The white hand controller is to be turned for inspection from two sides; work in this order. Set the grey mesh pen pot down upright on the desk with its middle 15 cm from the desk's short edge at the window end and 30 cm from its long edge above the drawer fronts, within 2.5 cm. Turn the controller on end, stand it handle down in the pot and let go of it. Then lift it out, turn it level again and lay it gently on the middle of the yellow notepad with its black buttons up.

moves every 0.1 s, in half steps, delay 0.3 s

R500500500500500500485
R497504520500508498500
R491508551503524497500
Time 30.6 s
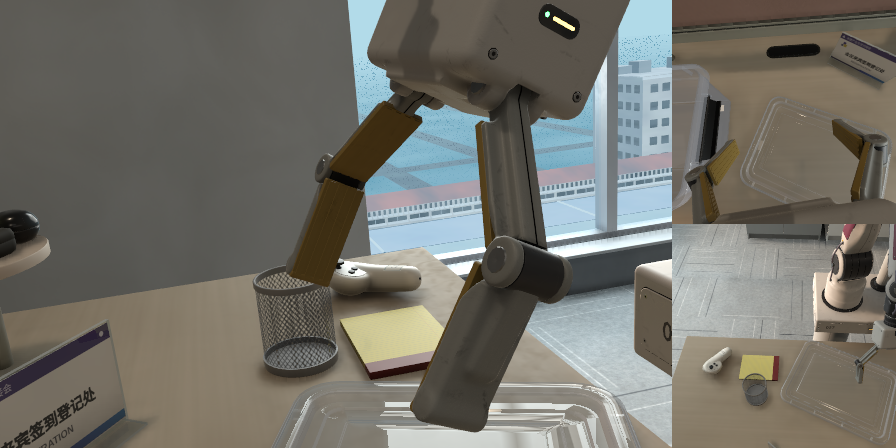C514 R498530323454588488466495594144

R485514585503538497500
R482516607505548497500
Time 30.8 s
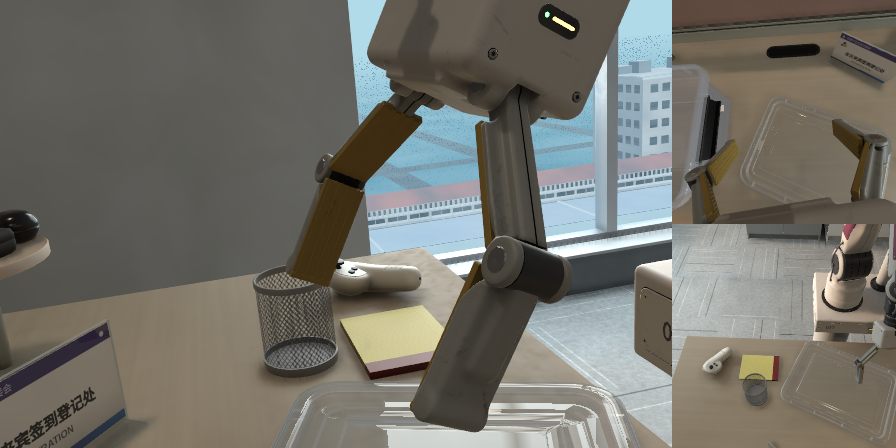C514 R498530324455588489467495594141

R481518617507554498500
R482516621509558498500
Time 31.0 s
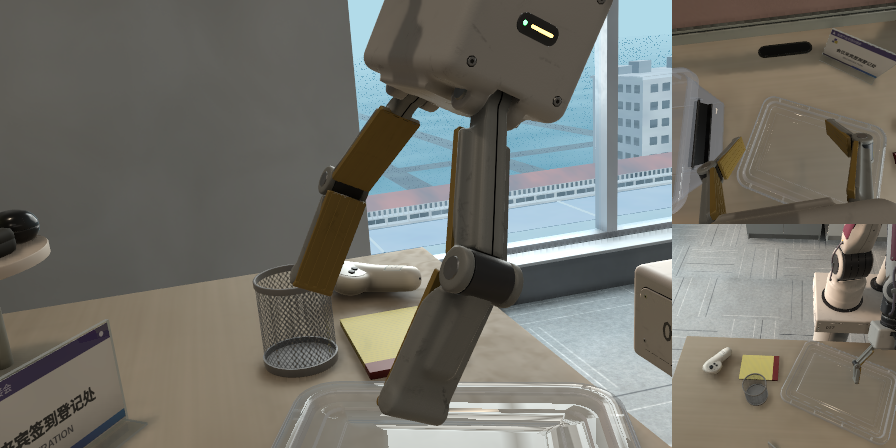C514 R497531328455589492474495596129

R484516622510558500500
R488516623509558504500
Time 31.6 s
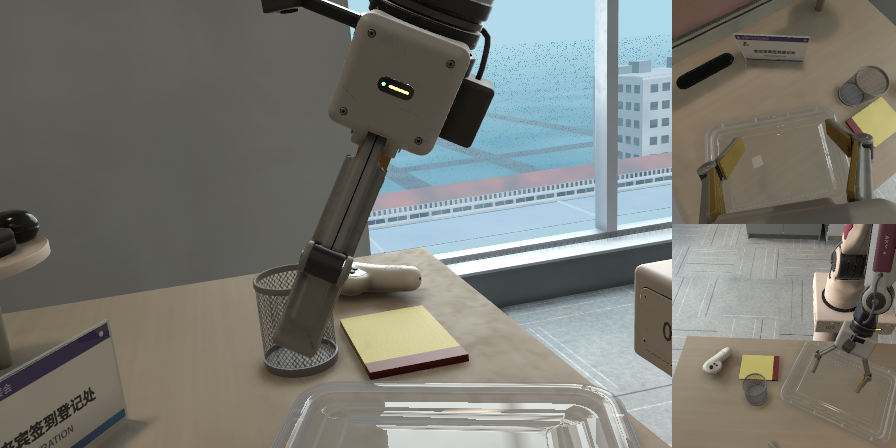C514 R493537362459588522528490595129

R494518622512554519500
R493520620511552521500
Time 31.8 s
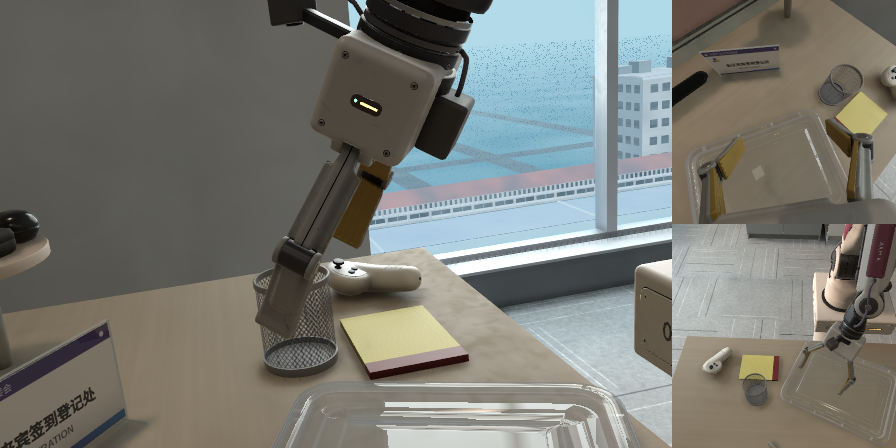C514 R492538371460587529540488591129

R494524614508550525500
R493526603506544524500
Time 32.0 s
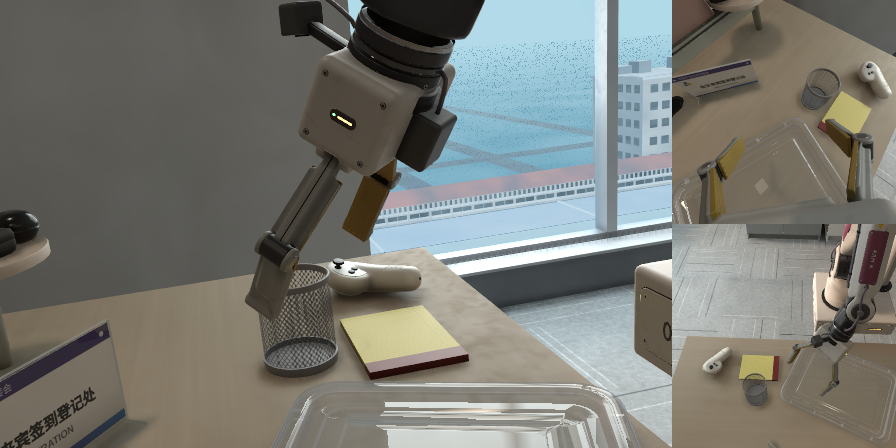C514 R491540384462583541559488580129

R491530586505536522500
R489532569504528517500
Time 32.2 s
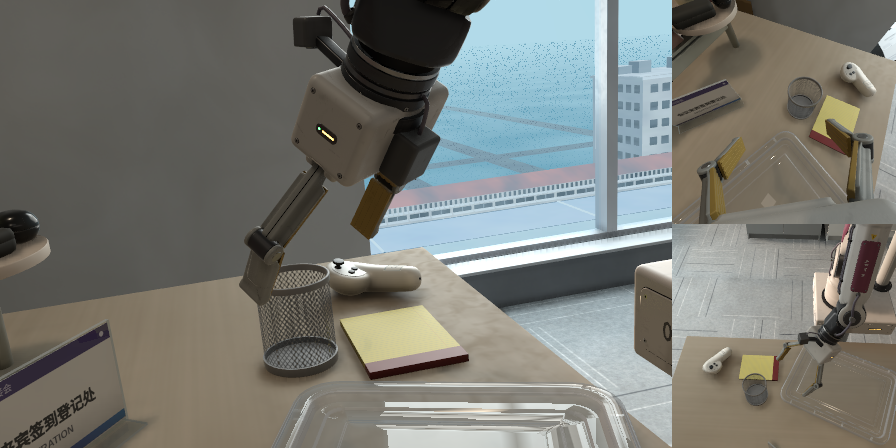C514 R490542395464580548572491569129

R488528547501520513500
hold
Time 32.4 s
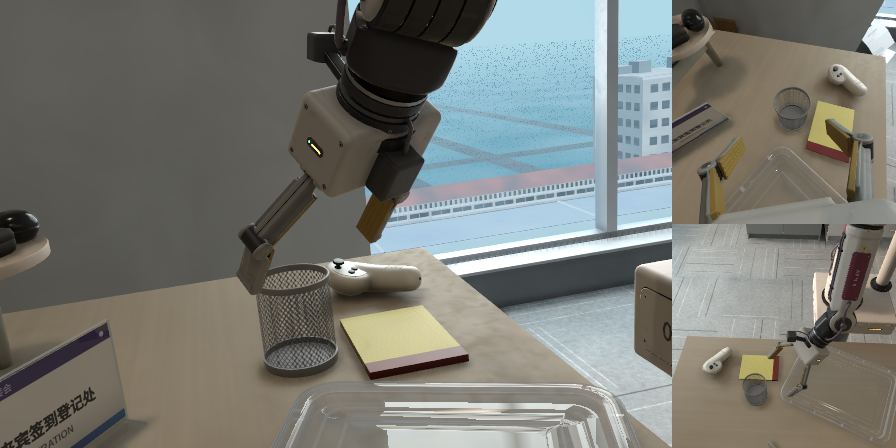C514 R490544402464577553579495561129

R498504508
R500500500502500500500
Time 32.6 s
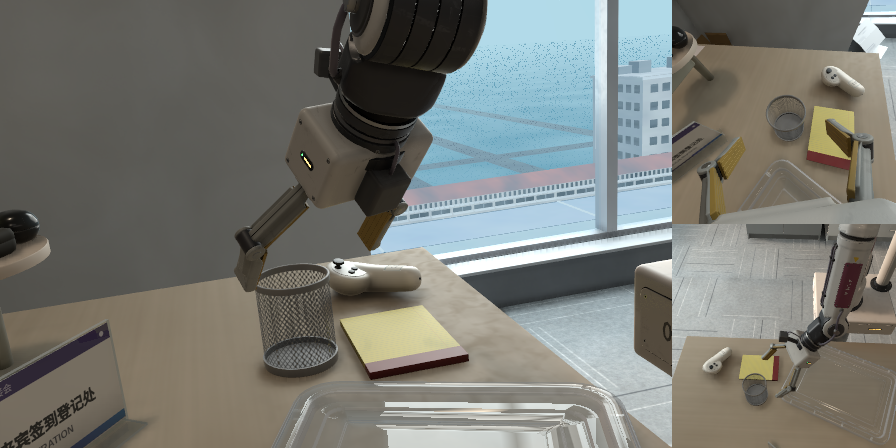C514 R489547408465575556584498555129

hold
hold
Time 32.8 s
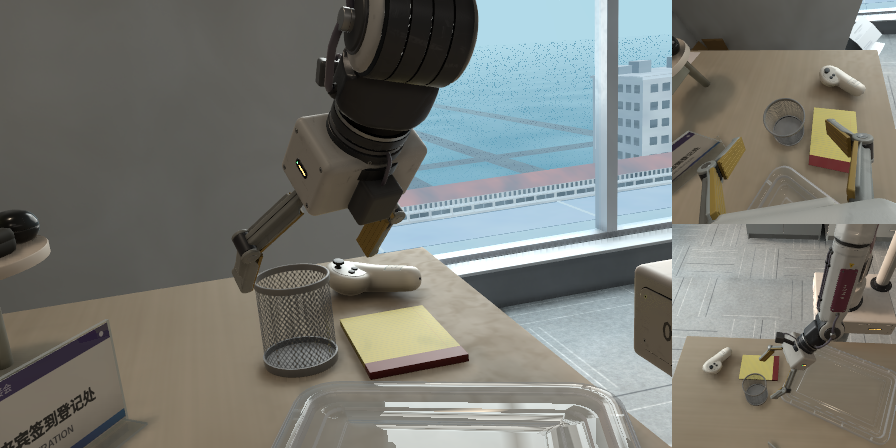C514 R488548409465574557585500552129

R499504504
R491526518
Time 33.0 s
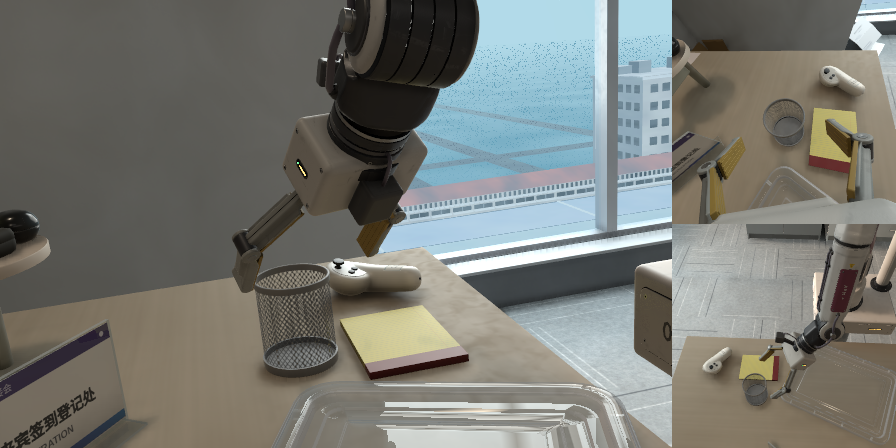C514 R488548409465574557585500552129

R483548537
R477564550
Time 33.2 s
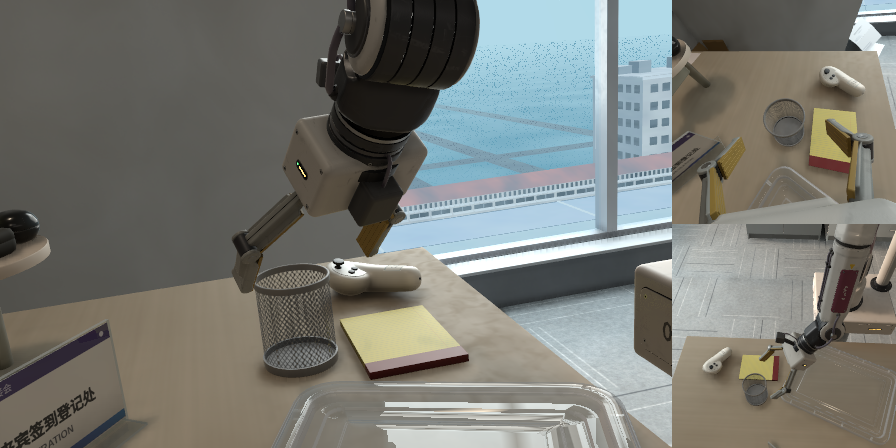C514 R488548409465574557585500552129

R475562551
R477554542
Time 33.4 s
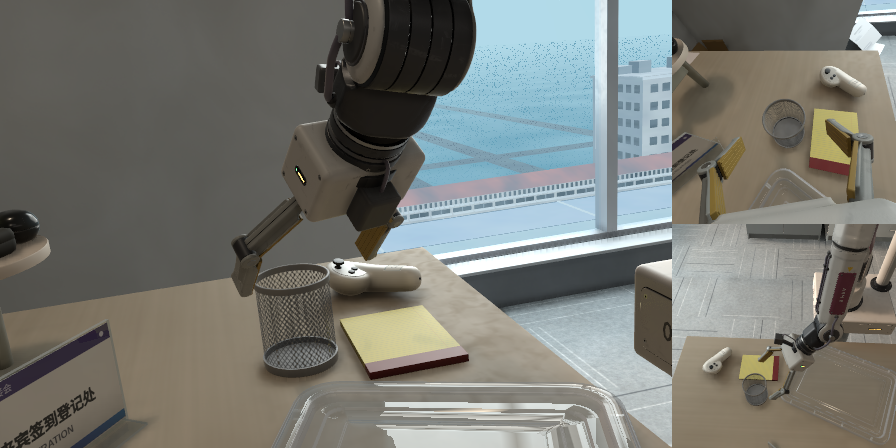C514 R486552412465574557585500552129

R482540531500500500460
R489524518500500500460
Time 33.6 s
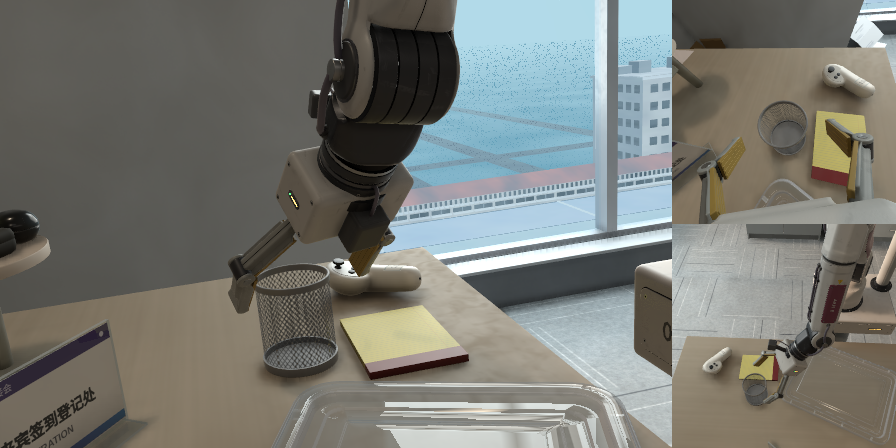C514 R484558417465574557585500552129

R493512511500500500460
hold
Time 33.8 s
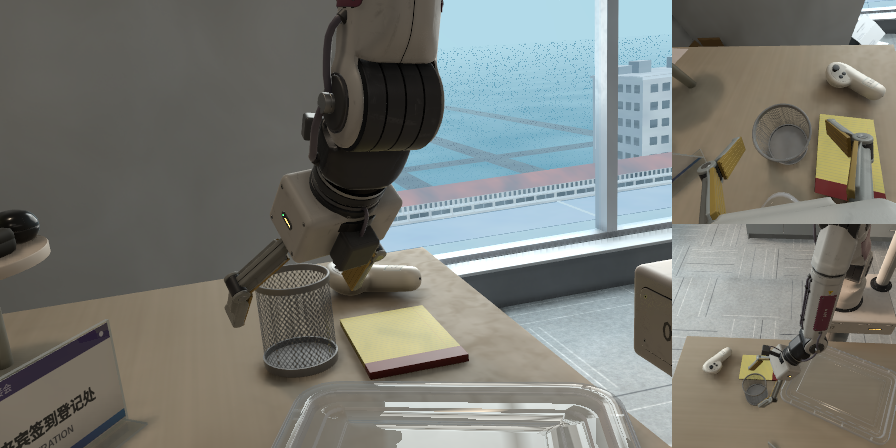C514 R483561420465574557585500552129

R500502500500500500460
R500500498500500502482
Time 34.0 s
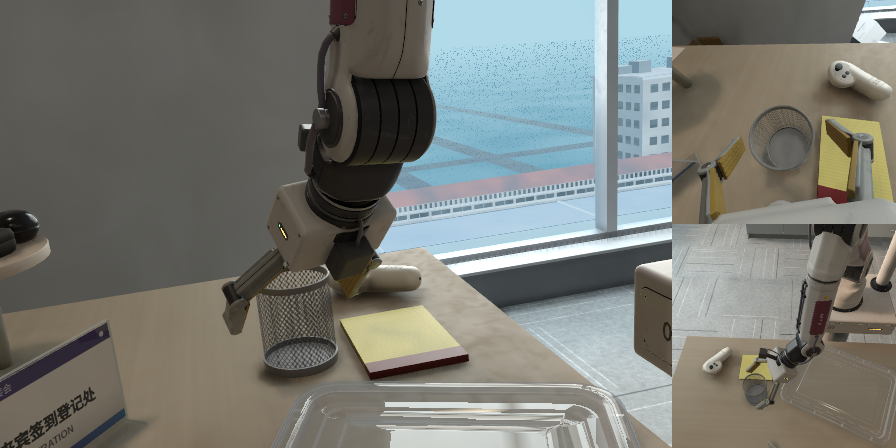C514 R482563421465574557585500552125

hold
R500498500
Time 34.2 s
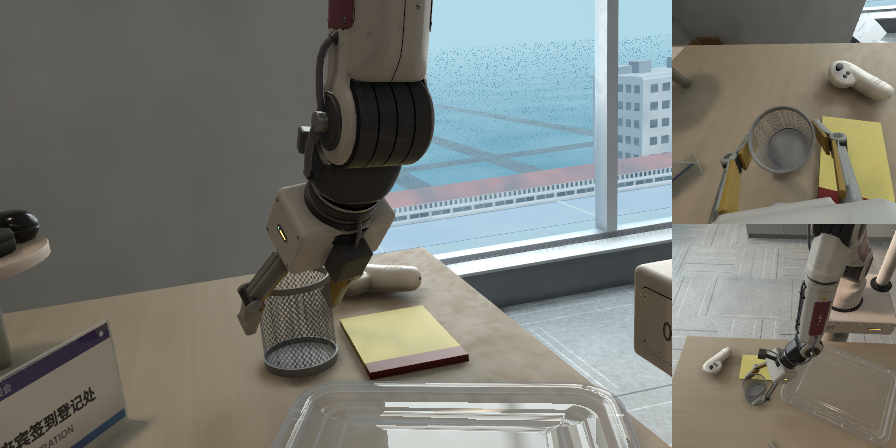C514 R481564422465574557585500552089

hold
hold
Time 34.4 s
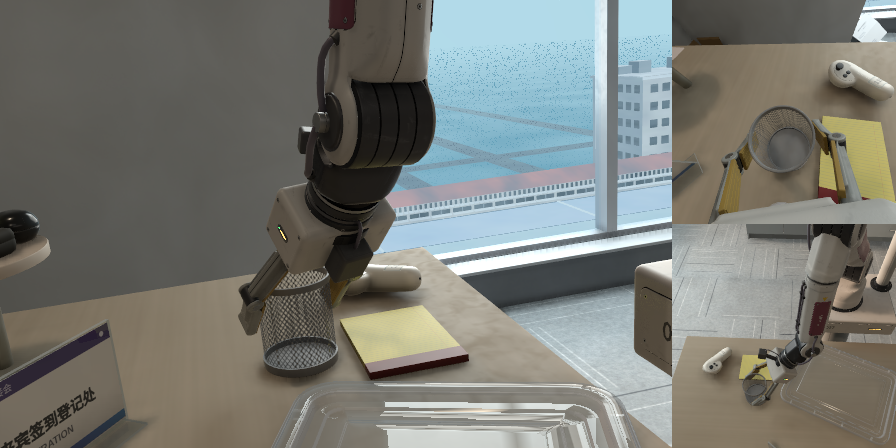C514 R482564421465574557585500552089

hold
hold
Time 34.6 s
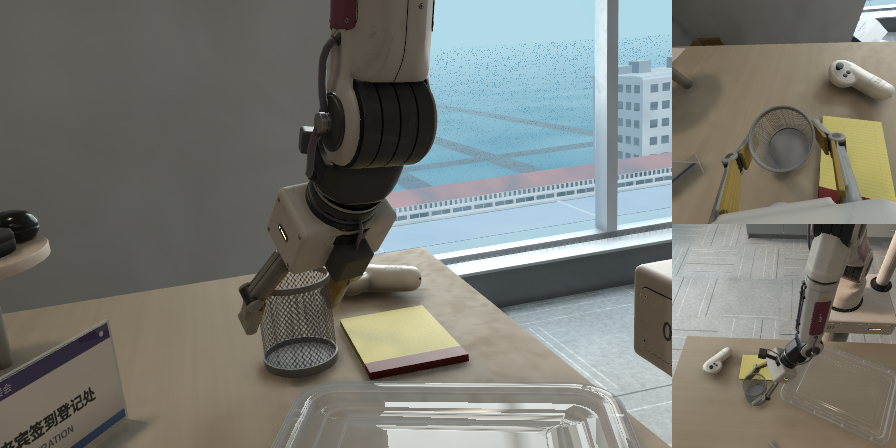C514 R481564421465574557585501552089

hold
hold
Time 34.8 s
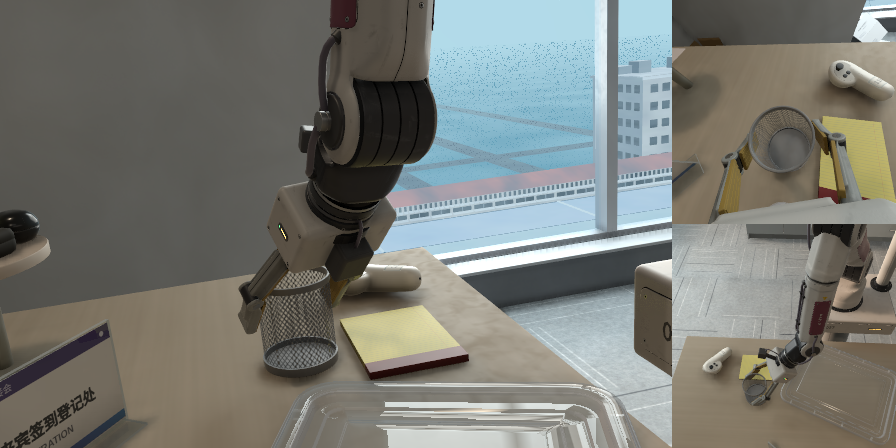C514 R481564421465574557585501552089

R495482511
R487466526500498500500
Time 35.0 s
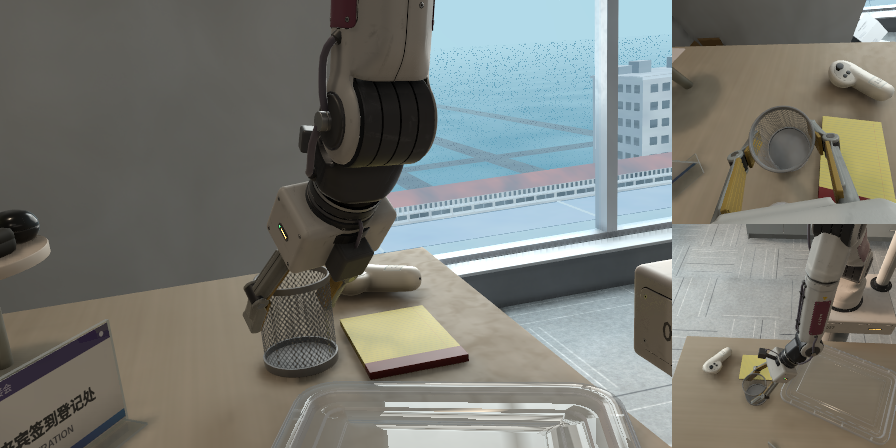C514 R481564421465574557585501552077

R474458555500498502500
R463462582499498504500
R454470602
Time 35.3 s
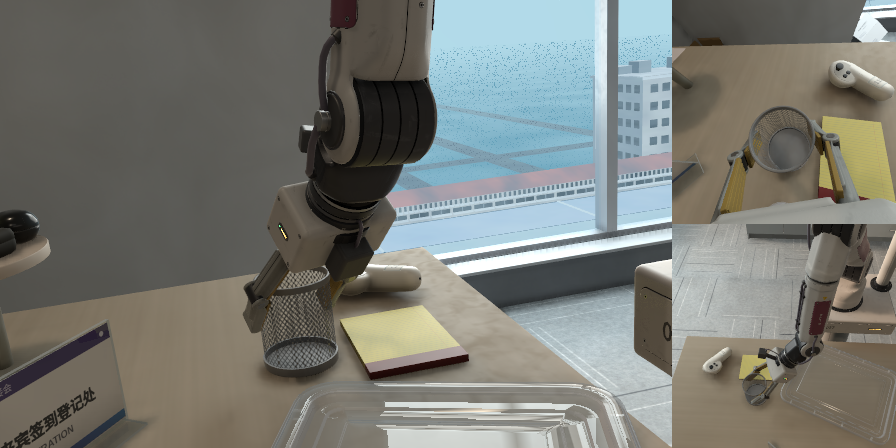C514 R481562422465574557585500552077

R451478607501498504500
R448486609503496503500
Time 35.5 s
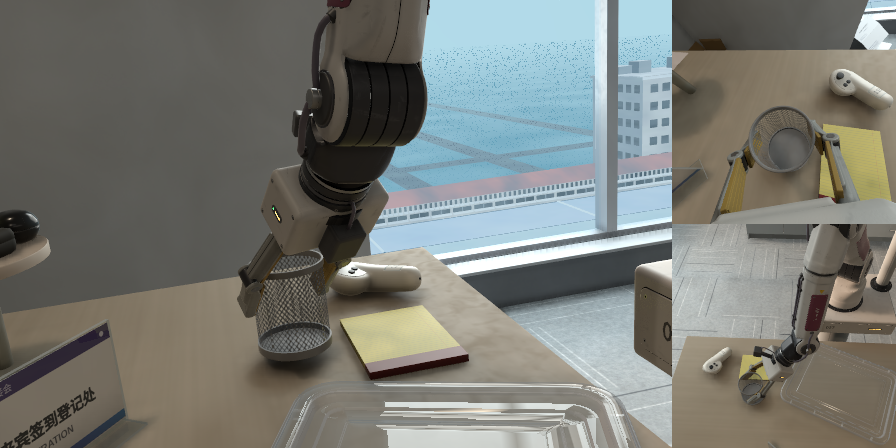C514 R478558427464574557585501553077

R449494605503494503500
R451502597502494500500
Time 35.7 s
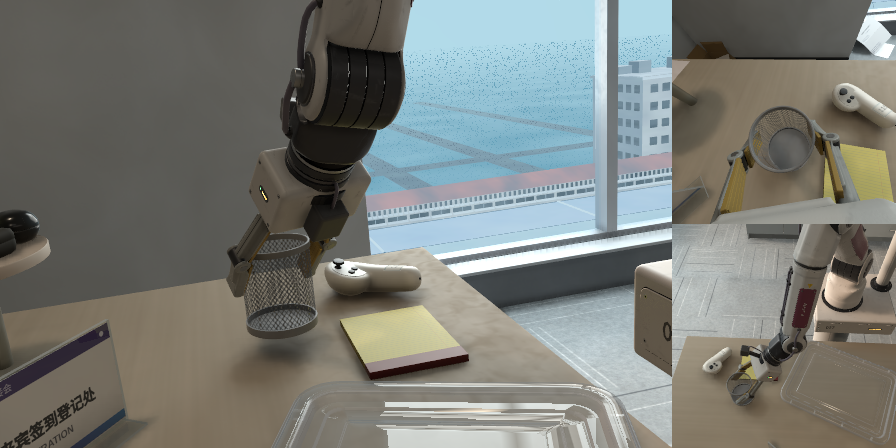C514 R475556434463574556585502553077

R458510584502492499500
R467518566501492496500
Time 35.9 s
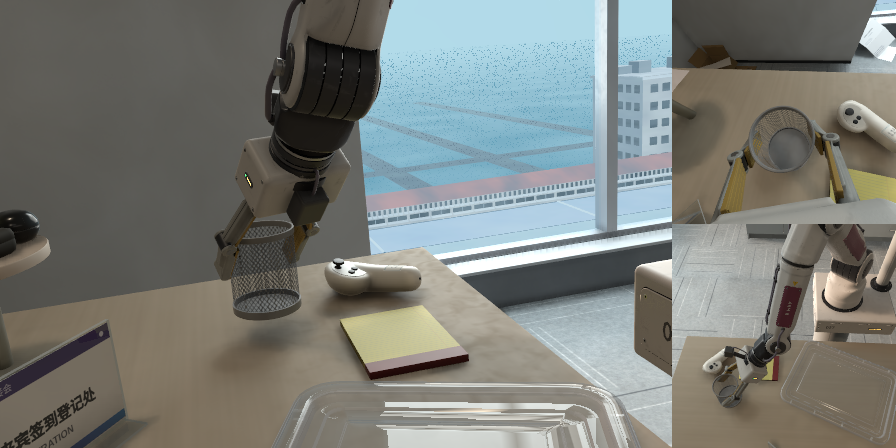C514 R470555444462574556584502554077

R475522550501492496500
R485518527
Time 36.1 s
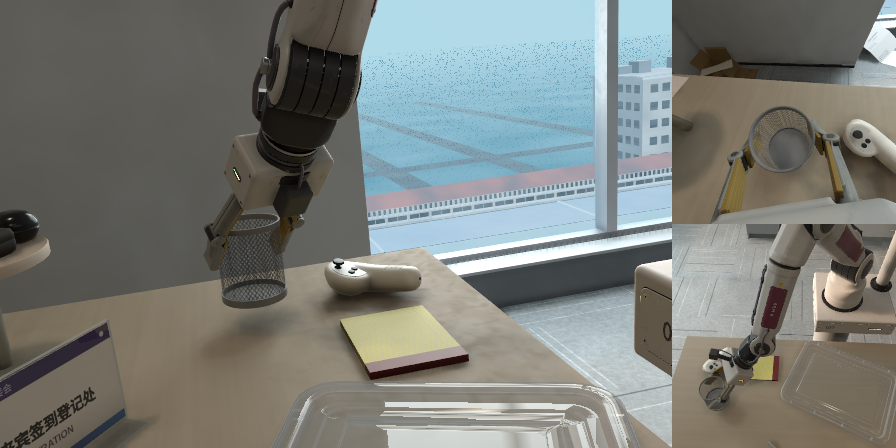C514 R465555455461573556583502556077

hold
R498502501500498500500
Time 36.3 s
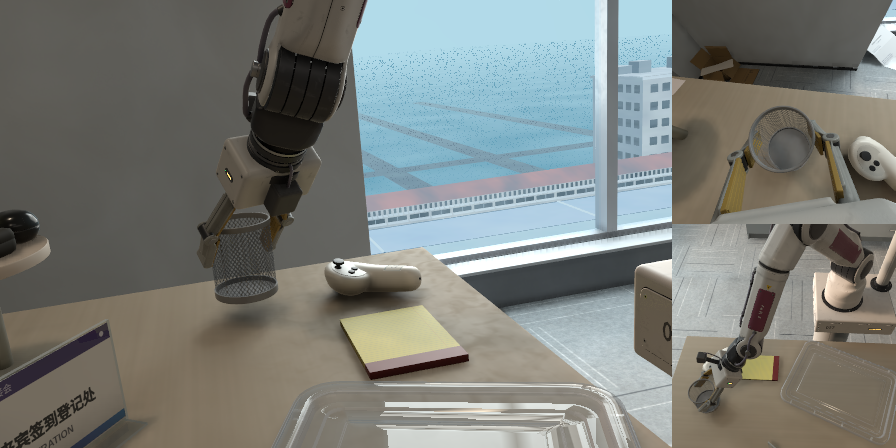C514 R462556460460573555582501558077

hold
hold
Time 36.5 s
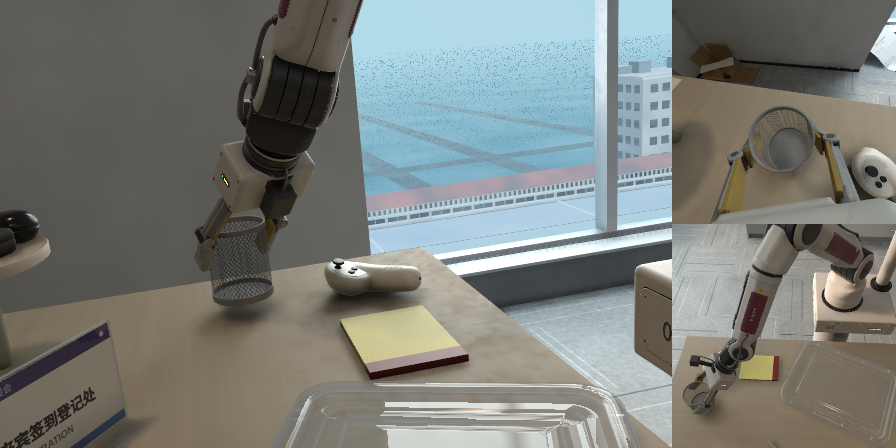C514 R461559463460574554581500559077

R500512498
R500522498
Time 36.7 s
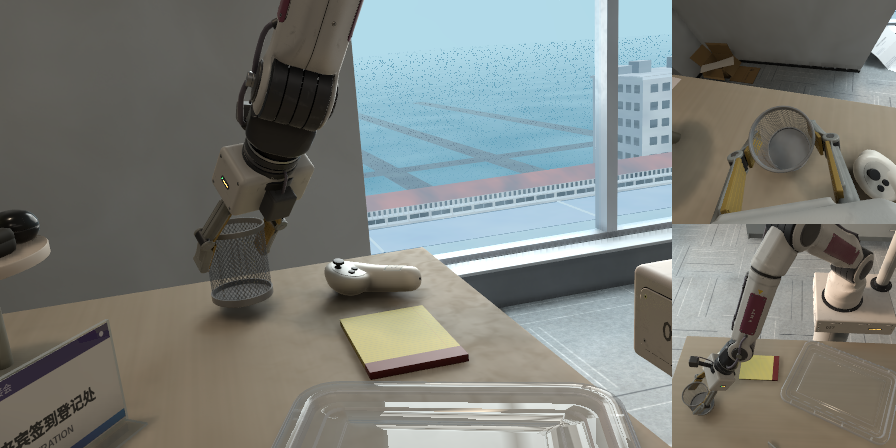C514 R460559463460574554580500560077

R500528498
R500522498
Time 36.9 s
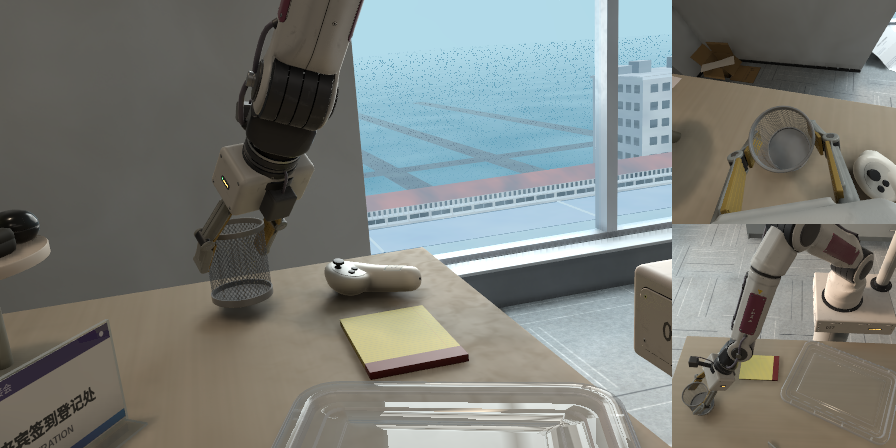C514 R460559464460574554580500560077

R500514500
R500508500498500500531
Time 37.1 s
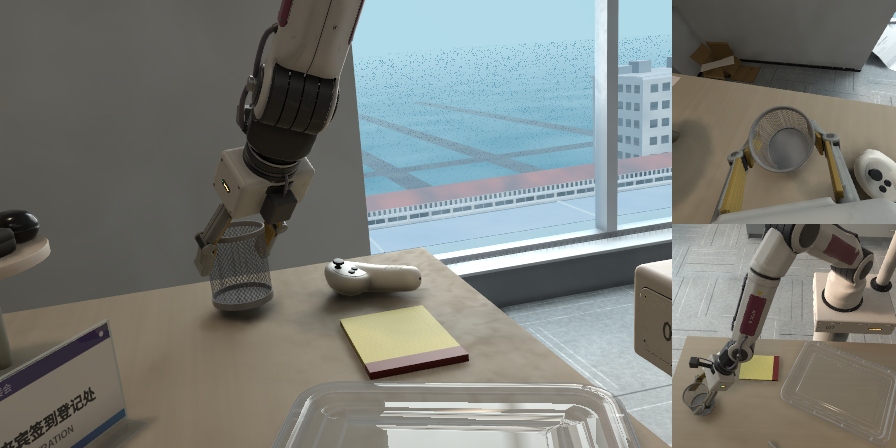C514 R460561463460574554580500560077

R500508500498500500500
hold
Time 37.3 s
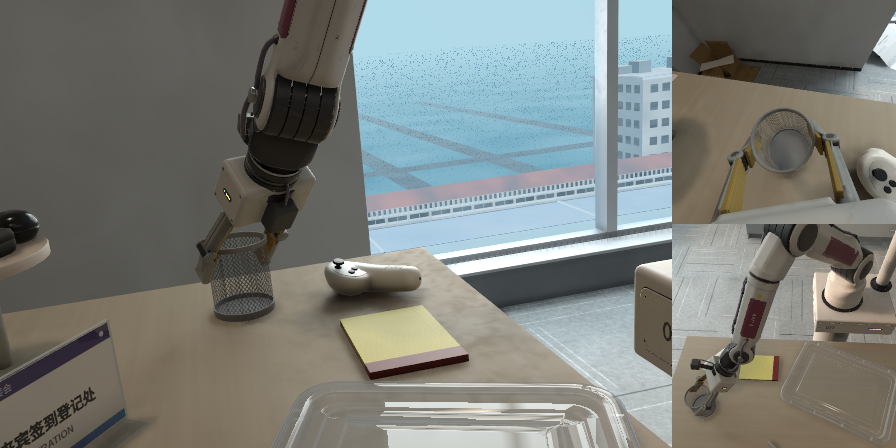C514 R460563463460574554580500560077

hold
hold
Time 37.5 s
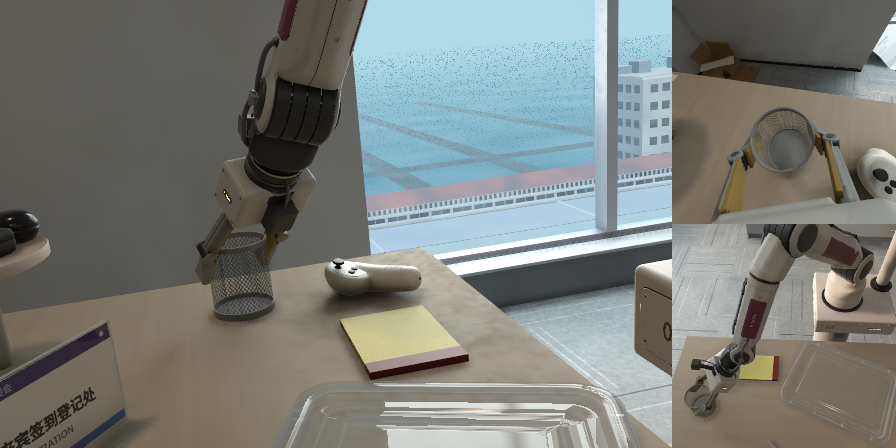C514 R460563463459574554580500560077

hold
hold
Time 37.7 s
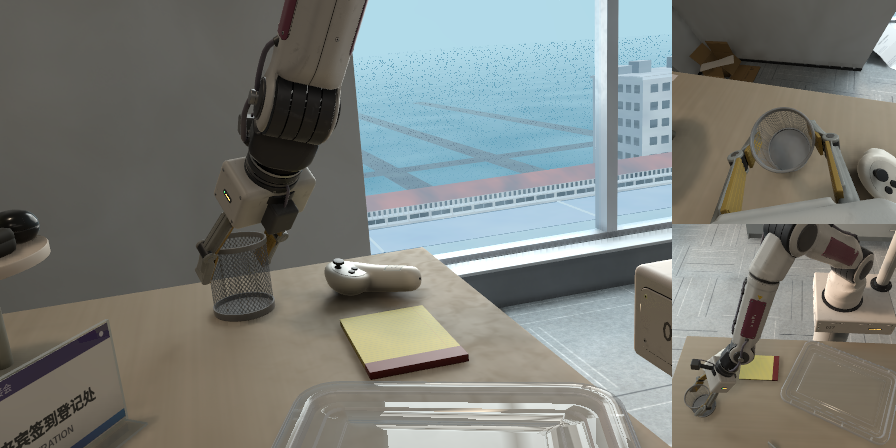C514 R460563463460574554580500560079

hold
R512472484
